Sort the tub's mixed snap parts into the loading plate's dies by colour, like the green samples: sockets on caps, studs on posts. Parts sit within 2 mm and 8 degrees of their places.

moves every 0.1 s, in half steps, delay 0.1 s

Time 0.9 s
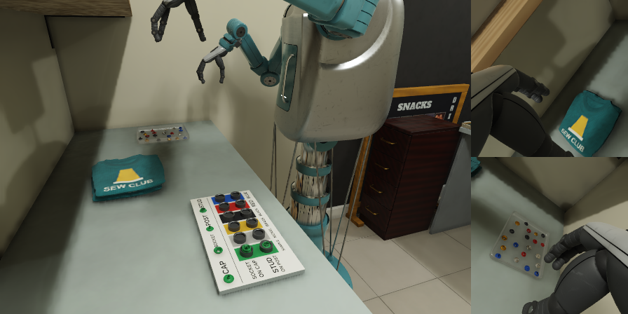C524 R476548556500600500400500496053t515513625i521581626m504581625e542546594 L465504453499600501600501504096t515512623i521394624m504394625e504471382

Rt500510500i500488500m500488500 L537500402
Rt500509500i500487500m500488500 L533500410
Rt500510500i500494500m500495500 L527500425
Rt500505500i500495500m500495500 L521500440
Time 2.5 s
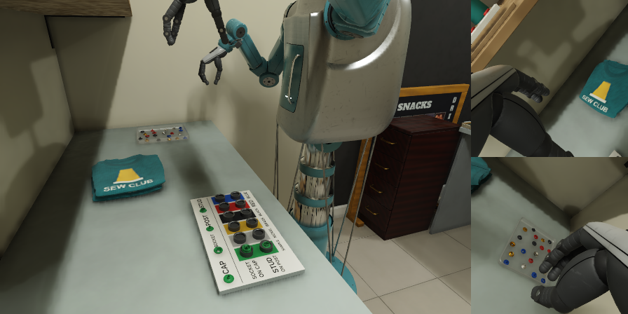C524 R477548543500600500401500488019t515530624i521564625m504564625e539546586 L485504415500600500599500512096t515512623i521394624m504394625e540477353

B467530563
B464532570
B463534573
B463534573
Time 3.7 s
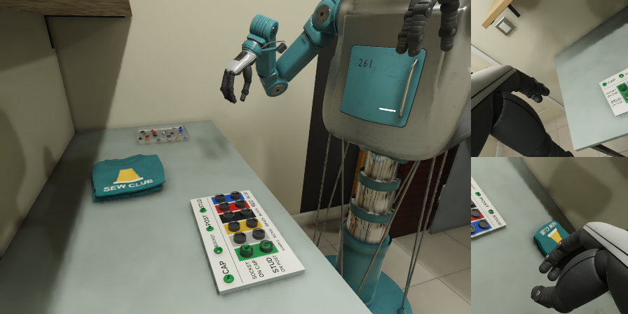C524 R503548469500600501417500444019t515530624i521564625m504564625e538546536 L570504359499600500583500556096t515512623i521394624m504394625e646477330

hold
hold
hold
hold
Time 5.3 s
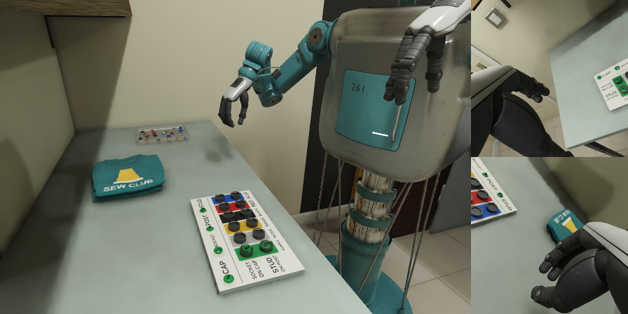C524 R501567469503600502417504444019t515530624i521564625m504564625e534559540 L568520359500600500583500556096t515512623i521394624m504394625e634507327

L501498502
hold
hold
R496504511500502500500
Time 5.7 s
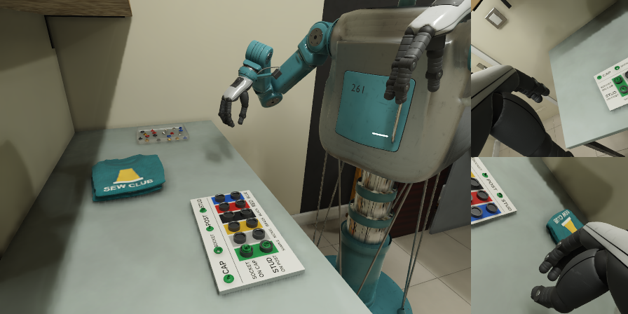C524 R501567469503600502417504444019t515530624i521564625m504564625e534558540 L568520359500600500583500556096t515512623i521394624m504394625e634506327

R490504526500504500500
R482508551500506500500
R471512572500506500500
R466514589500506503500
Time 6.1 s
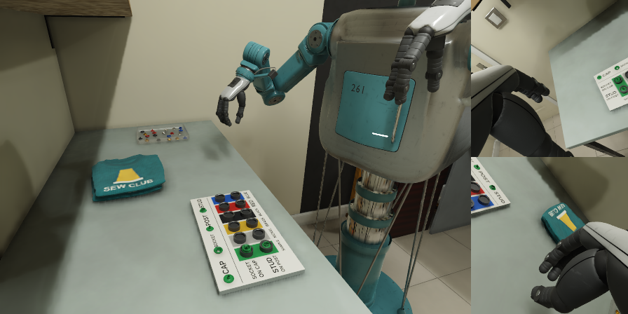C524 R497568479503600502415504447019t515530624i521564625m504564625e541557548 L568520359500600500583500556096t515512623i521394624m504394625e634506327

R462516597500506503500
R460516601500508503500
R459516602500508503500
R459516602501508502500
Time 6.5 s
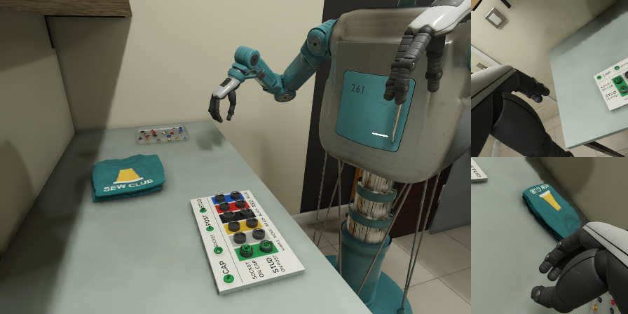C524 R489572499501600501413502451019t515530624i521564625m504564625e555556556 L568520359500600500583500556096t515512623i521394624m504394625e634506327

R459516602501508502500
R460516601500508503500
R460516601500508503500
R460516601501508502500
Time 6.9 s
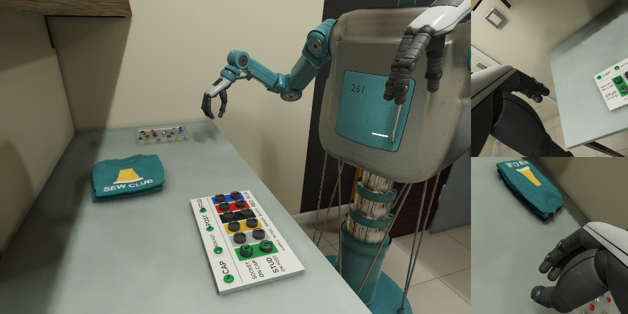C524 R480575521500600500410500456019t515530624i521564625m504564625e561556558 L568520359500600500583500556096t515512623i521394624m504394625e634506327

R460516601501508502500
R460516601500508503500
R460516601500508503500
R460516601501508502500
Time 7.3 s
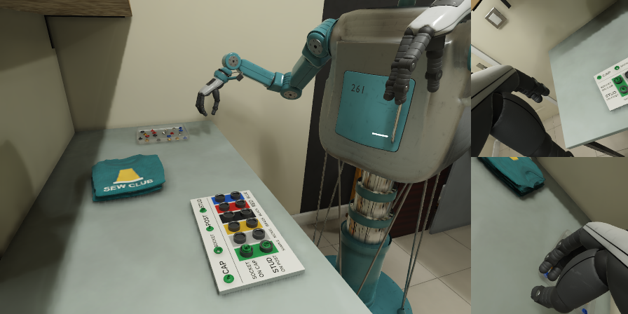C524 R472578542499600499408499461019t515530624i521564625m504564625e560554560 L568520359500600500583500556096t515512623i521394624m504394625e634506327

R459516599501506502500
R464514593500506503500
R467512583500508503500
R472510568501508502500
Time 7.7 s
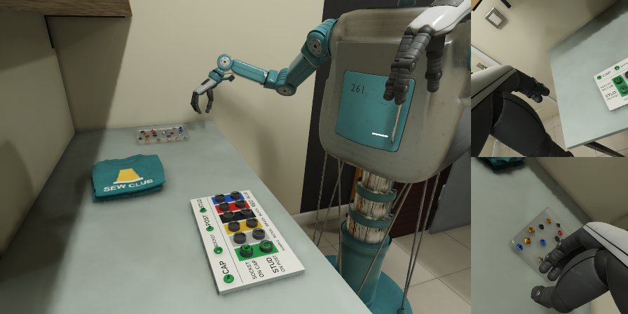C524 R464581562498600499406498466019t515530624i521564625m504564625e555550561 L568520359500600500583500556096t515512623i521394624m504394625e634506327

R478510553501506502500
R486506534501506502500
R492502522501506502500
R496500511
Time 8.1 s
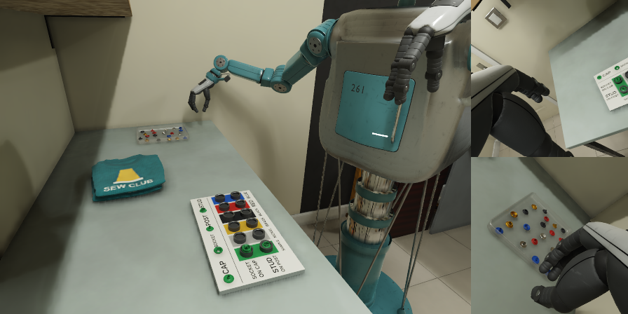C524 R460583570497600499405497470019t515530624i521564625m504564625e551548561 L568520359500600500583500556096t515512623i521394624m504394625e634506327

hold
hold
hold
R497506493496500511500
R490510485493500523500
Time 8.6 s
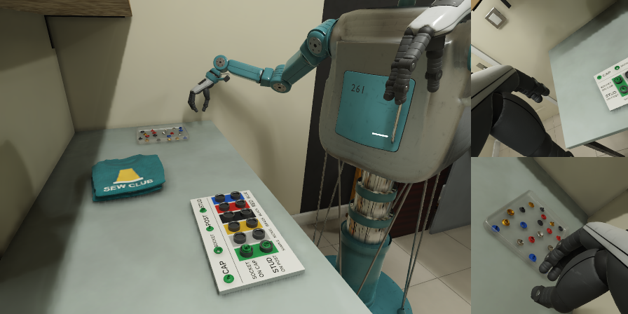C524 R460583570496600499405496470019t515530624i521564625m504564625e552549561 L568520359500600500583500556096t515512623i521394624m504394625e634506327

R478518472489500532500
R468524459489498534500
R461528454489498534500
R461530454489498534500
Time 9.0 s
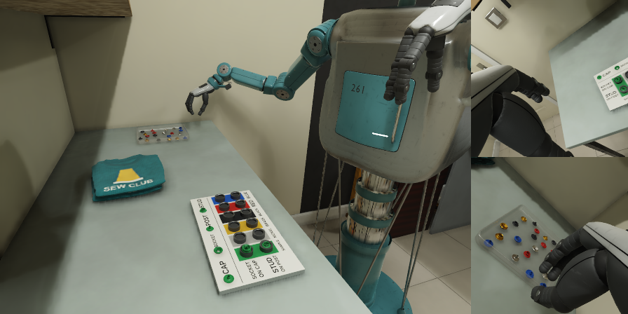C524 R454587563474596492408473471019t515530624i521564625m504564625e554558553 L568520359500600500583500556096t515512623i521394624m504394625e634506327

R470540463489500534500
R479550471491500530500
R488548484494500518500
R496538495
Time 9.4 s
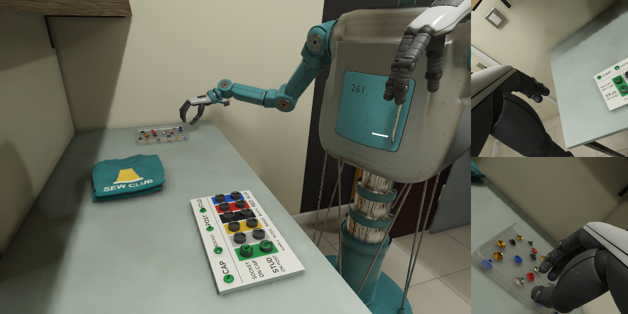C524 R447595556454587485417451473019t515530624i521564625m504564625e554566544 L568520359500600500583500556096t515512623i521394624m504394625e634506327

R500526500
R500516500
hold
hold
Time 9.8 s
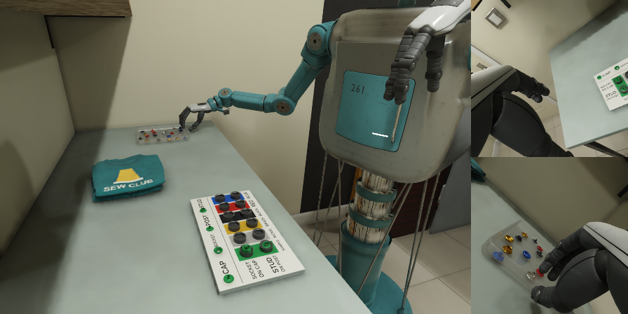C524 R447600556453587484418450473019t515530624i521564625m504564625e553567542 L568520359500600500583500556096t515512623i521394624m504394625e634506327

R501500502
hold
hold
R500504500
R500506500
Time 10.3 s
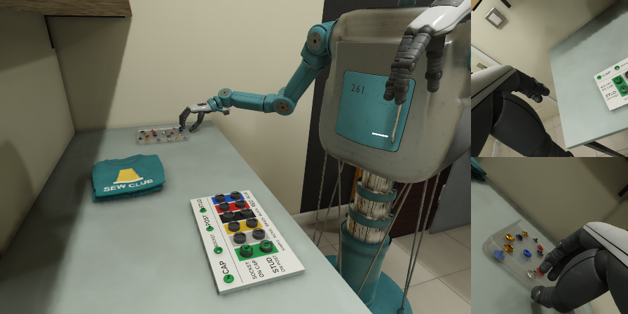C524 R447600556453587484417450473019t515530624i521564625m504564625e553567542 L568520359500600500583500556096t515512623i521394624m504394625e634506327

R500508500
R500506500
R500506500
R500508500
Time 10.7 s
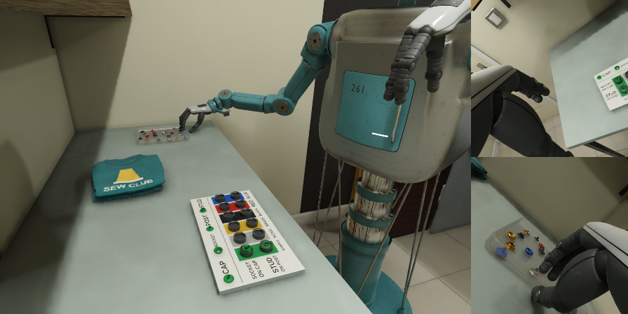C524 R447602556453587484417450473019t515530624i521564625m504564625e552567542 L568520359500600500583500556096t515512623i521394624m504394625e634506327

R500508500
R500508500
R500500500
Rt500498501
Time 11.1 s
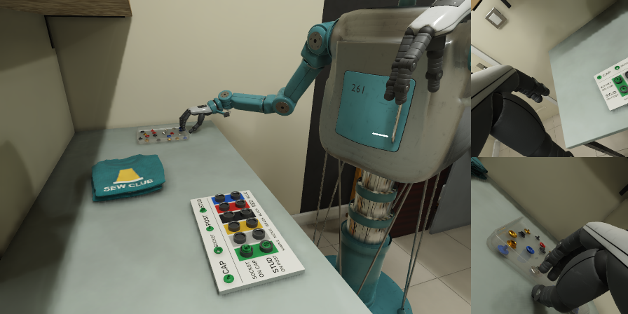C524 R447602556453587484417450473017t515531624i521564625m504564625e552567542 L568520359500600500583500556096t515512623i521394624m504394625e634506327

Rt500497501
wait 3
R499506498t500502500i500497500m500496500
R499510498501500502500t500504500i500496500m500495500
R499510498m500495500
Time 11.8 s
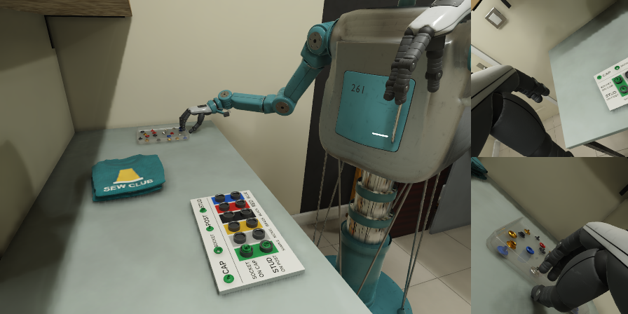C524 R447602556453587485418450473015t515532624i521562625m504562625e552567542 L568520359500600500583500556096t515512623i521394624m504394625e634506327

Rt500502501i500496500m500495500
Rt500501501i500496500m500495500
Rt500502501i500496501m500500499
Rt500503500i500501500m500501499
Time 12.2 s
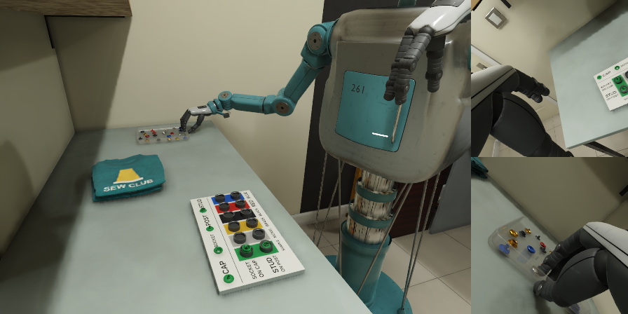C524 R447603556452587485418450473005t515538624i521558625m504557626e552567541 L568520359500600500583500556096t515512623i521394624m504394625e634506327

R500504500t500503500
Rt499503500i500501499
Rt500504498i500494498m500498499
Rt502516493i499485495m500493497
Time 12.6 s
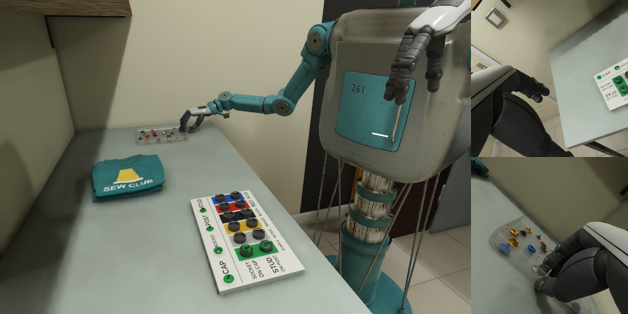C524 R447603556452587485418450473002t515542624i521559625m504559625e552567541 L568520359500600500583500556096t515512623i521394624m504394625e634506327

Rt504527485i498478491m501489495
Rt504530484i498478490m501489495
hold
hold
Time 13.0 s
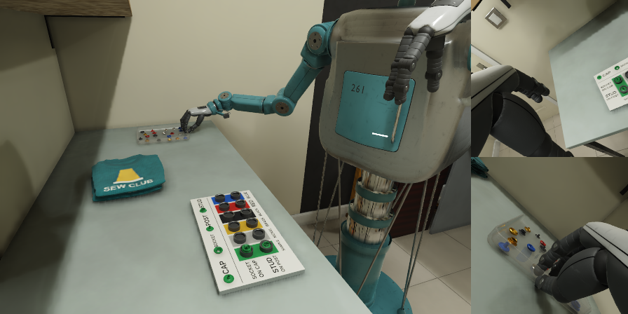C524 R447603556453587485418450473000t517544623i524556625m505557624e552567541 L568520359500600500583500556096t515512623i521394624m504394625e634506327

hold
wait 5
R500498500
R500490500
R500482500
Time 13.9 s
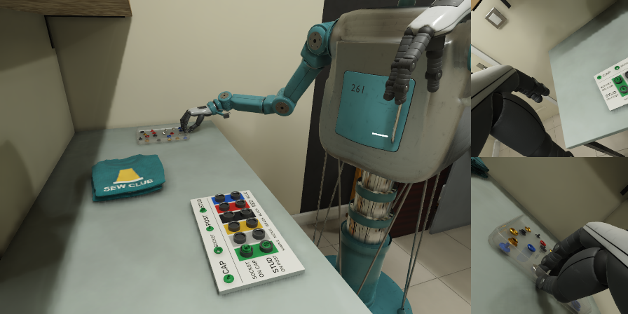C524 R447603556453587485418450473000t516544623i523556625m505557625e552567542 L568520359500600500583500556096t515512623i521394624m504394625e634506327

R500474500
R500470500t504528484i496478489m500489494
R500474500
R500480500498500501500
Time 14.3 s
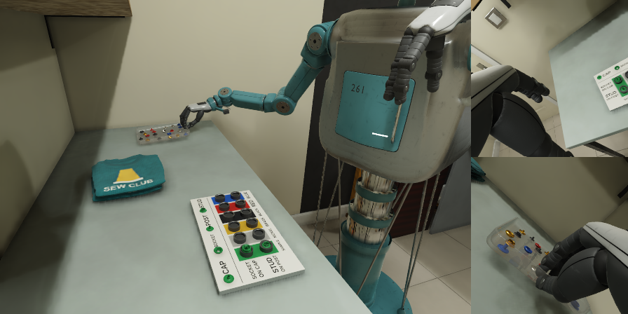C524 R447598556453587485417451473000t516544623i523556625m505558625e553566543 L568520359500600500583500556096t515512623i521394624m504394625e634506327

hold
hold
R500498500500500503500
hold
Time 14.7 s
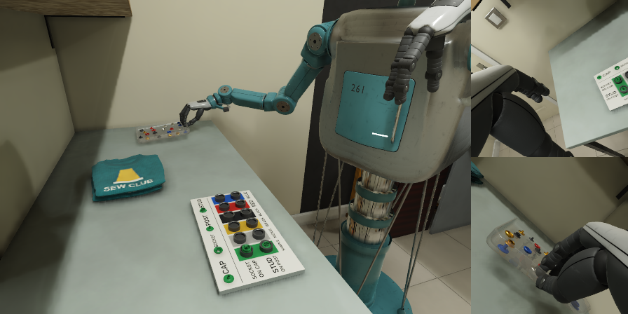C524 R447596556453587485418450473000t516544622i523556625m505558625e553566544 L568520359500600500583500556096t515512623i521394624m504394625e634506327

hold
R510498500498490501500
R522498498498478501500t505527486i496477489m500488494
R539498494501472502500
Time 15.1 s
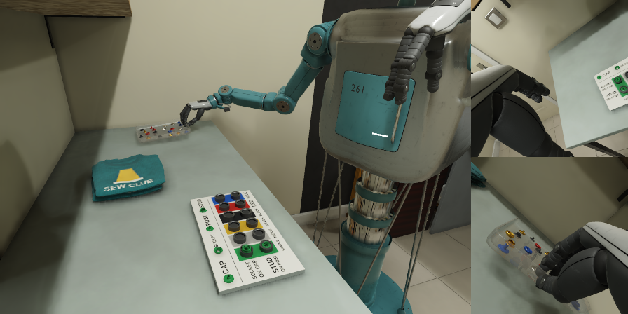C524 R449596555454586481420450467000t516544623i523556625m504558625e553565545 L568520359500600500583500556096t515512623i521394624m504394625e634506327

R555498489501472502500
R579498483498470501500
R592498478498466501500
R597500471498466501500
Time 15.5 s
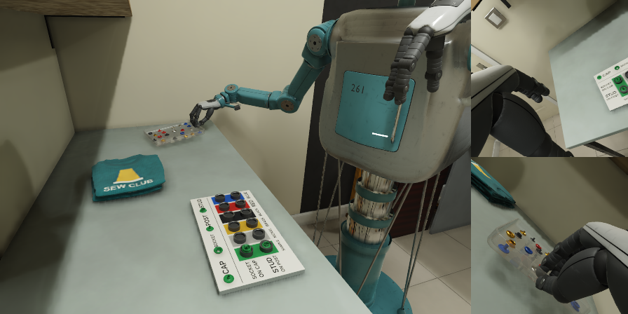C524 R464596552459586472429450450000t516544623i522556625m504557625e562566547 L568520359500600500583500556096t515512623i521394624m504394625e634506327

R597500464500464500500
R593500456500462500500
R590500449498462501500
R580500436497462500500
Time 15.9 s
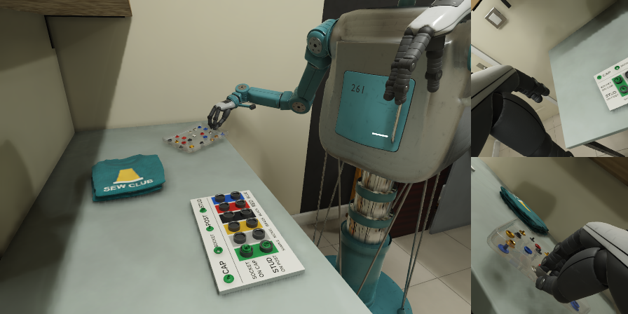C524 R484596543467587463445450433000t516544623i522556625m504557625e573567548 L568520359500600500583500556096t515512623i521394624m504394625e634506327

R567500423499462498500
R546500410500460500500
R523500400497460500500
R500498398497460500500
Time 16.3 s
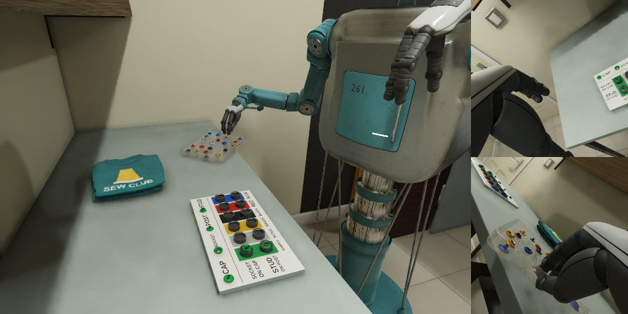C524 R495596525479587455465450421000t516544623i522556625m504557625e577568546 L568520359500600500583500556096t515512623i521394624m504394625e634506327

R483498398497462500500
R467498401498462501500
R454498404498464501500
R445498408500464500500
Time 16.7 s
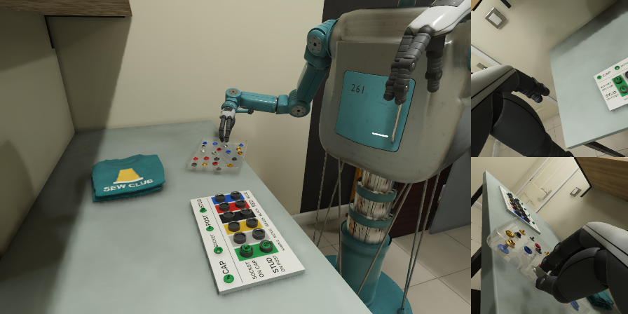C524 R489596504492587451488450414000t516544623i522556625m504557625e562569543 L568520359500600500583500556096t515512623i521394624m504394625e634506327

R440498412500464500500
R440498422498466501500
R445500431497468500500
R453510445497470500500
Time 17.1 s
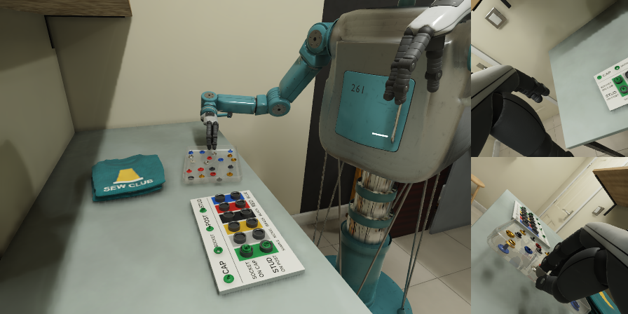C524 R477597487505587451510450414000t516544623i522556625m504557625e539565534 L568520359500600500583500556096t515512623i521394624m504394625e634506327

R463520460498472501500
R478526476500476503500
R490524490500480500500
R497518500500488500500i497477487m501488493
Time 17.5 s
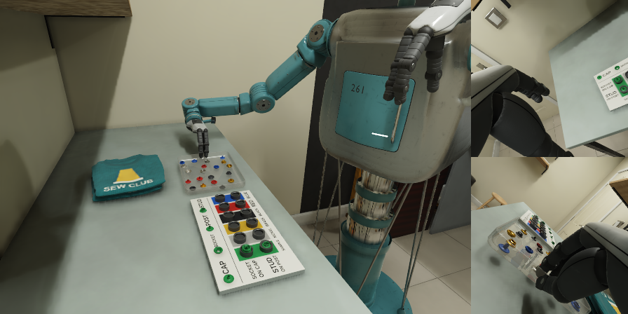C524 R473602481514587452525450417000t516544623i522556625m504557625e524558525 L568520359500600500583500556096t515512623i521394624m504394625e634506327

R500512500
hold
hold
hold
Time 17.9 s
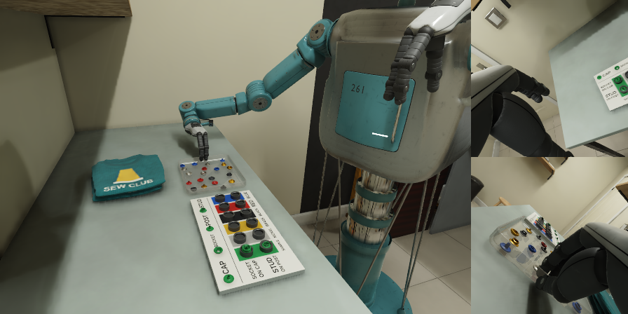C524 R473603481515587453527450417000t516543623i522555625m505556624e523558524 L568520359500600500583500556096t515512623i521394624m504394625e634506327

R500498500499500498500t503515494i499488495m500495497
R500496500t499500500i500499500m500499500
Rt500499500i500501500m500501500
R501498502500500500500t500499500i500501500m500501500
Rt500499499i500501499m500502499
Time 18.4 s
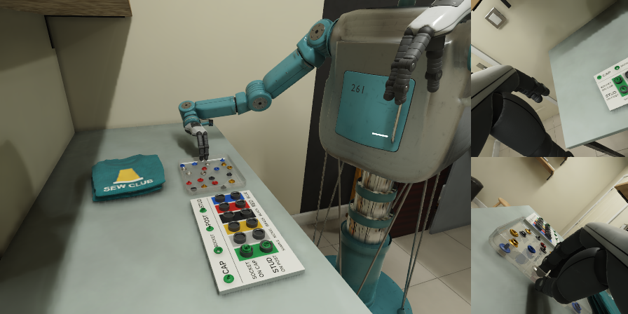C524 R473603481515587452527450418002t516541624i522558625m505558625e523558524 L568520359500600500583500556096t515512623i521394624m504394625e634506327

Rt500498499i500502499m500502499
Rt500491500i499507500m500507500
Rt500490501i499508500m500506501
R500496500i499504501m500503501
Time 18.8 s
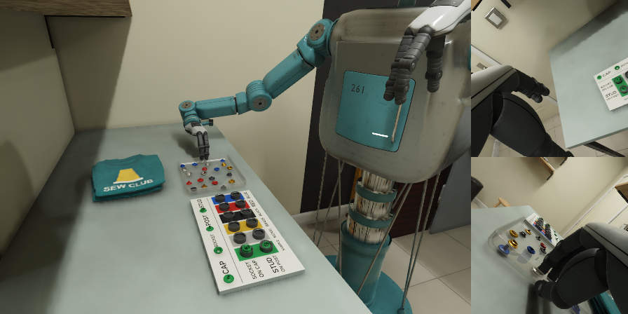C524 R473603481515587452527450418015t516534623i521564625m505564625e523558524 L568520359500600500583500556096t515512623i521394624m504394625e634506327

R500492500i500500501
R500488500t499497501i500498500
R500484500
R500480500
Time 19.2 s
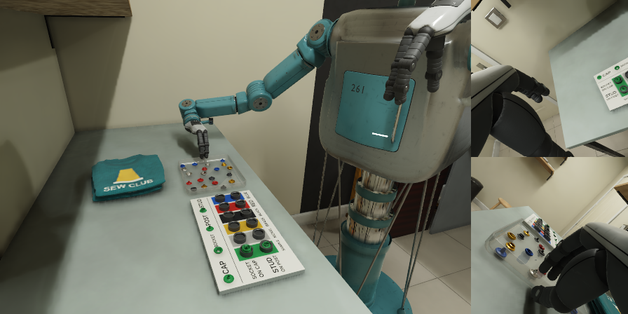C524 R473600481515587453527450418020t515529624i521564625m505564625e523558524 L568520359500600500583500556096t515512623i521394624m504394625e634506327

R500478500502502499500t500501500
R503476500507510499500t500501500m499500500
R503474500513518500500
R507474502517524499500
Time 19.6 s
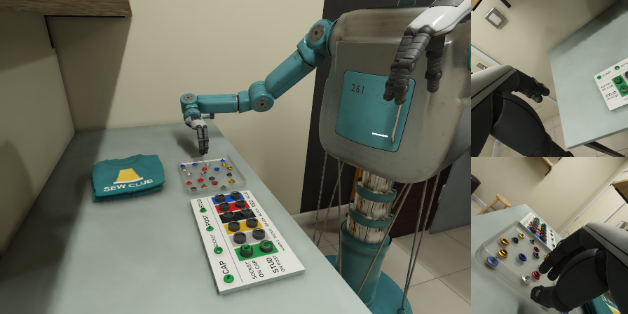C524 R473595481512589456521455413019t515530624i521563625m504564625e527560528 L568520359500600500583500556096t515512623i521394624m504394625e634506327

R508478504519526498500
R510482503519528498500
R510484503520530499500
R511486504520530499500
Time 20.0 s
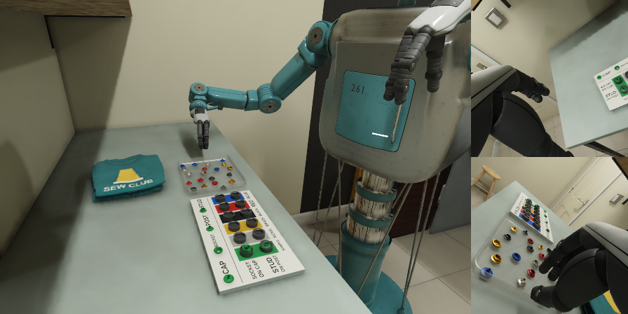C524 R474591482505595468502468405019t515530624i521563625m504564625e536563535 L568520359500600500583500556096t515512623i521394624m504394625e634506327

R509488505522530498500
R508492504522530498500
R507494502520530499500
R507494502520530499500
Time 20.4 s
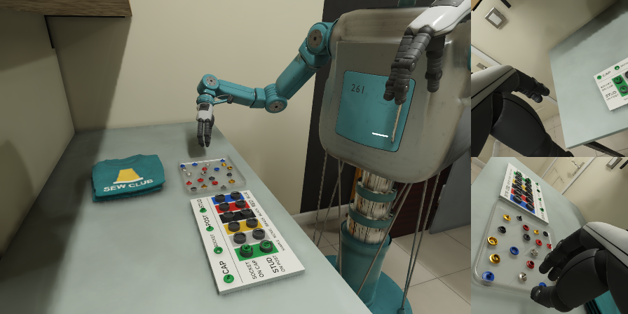C524 R476590484500598482481483403019t515530624i521563625m504564625e542563540 L568520359500600500583500556096t515512623i521394624m504394625e634506327

R506496501520528499500
R504498499517524499500
R503500498514520499500
R502500499508512501500
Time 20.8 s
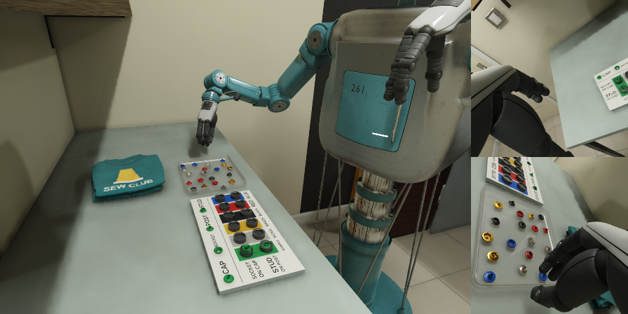C524 R477589484499600495463495407019t515530624i521563625m504564625e543563541 L568520359500600500583500556096t515512623i521394624m504394625e634506327

R500500500503504500500
hold
hold
R500500500500500500500i500501500
Rt500495501i500507502m501496498
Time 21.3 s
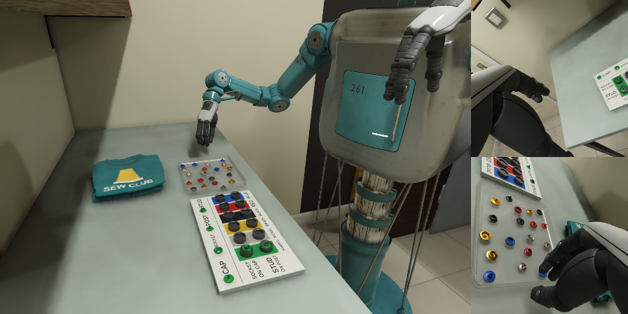C524 R477589484498600497462496408019t515530624i521564625m504564625e544563541 L568520359500600500583500556096t515512623i521394624m504394625e634506327

Rt499483502i498520503m501485486
Rt500469501i496532501m502478467
Rt501467498i495531497m502484461
Rt501475496i496521495m501497469
